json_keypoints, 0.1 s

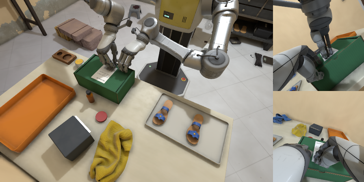R 628 -132 111, 8 32 -95, 98 -21 1, 0, tips 18 44 134, 25 55 135, 6 54 135, -11 55 131. L 605 -84 95, 47 -6 -88, -87 13 -48, 28, tips 15 -28 134, 25 -73 135, 6 -72 135, -12 -73 131. Base. Camera 1038 203 619, -52 -26 -81, -47 88 2
{"right": {"points": [618.5, -170.3, 225.0, 618.2, -130.4, 111.4, 637.8, -134.5, 111.6], "thumb": [17.5, 44.5, 134.3], "index": [24.9, 55.4, 135.4], "middle": [6.3, 53.9, 135.1], "ring": [-10.9, 54.8, 130.8]}, "left": {"points": [548.2, -76.7, 200.8, 584.1, -81.1, 83.9, 625.8, -87.1, 106.8], "thumb": [14.9, -28.5, 134.4], "index": [24.5, -72.8, 135.2], "middle": [6.2, -72.3, 135.2], "ring": [-11.8, -72.6, 131.4]}, "base": [0.0, 0.0, 0.000]}

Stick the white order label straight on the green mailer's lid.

{"right": {"points": [618.2, -171.5, 220.8, 617.1, -131.0, 107.4, 636.6, -135.2, 107.5], "thumb": [17.5, 48.4, 133.3], "index": [24.7, 53.0, 134.5], "middle": [6.3, 53.1, 134.3], "ring": [-11.1, 55.3, 131.5]}, "left": {"points": [550.0, -77.3, 197.8, 585.3, -81.7, 80.7, 626.9, -87.7, 103.2], "thumb": [14.9, -28.8, 134.3], "index": [24.5, -72.9, 135.2], "middle": [6.4, -73.6, 136.6], "ring": [-11.7, -73.7, 131.4]}}
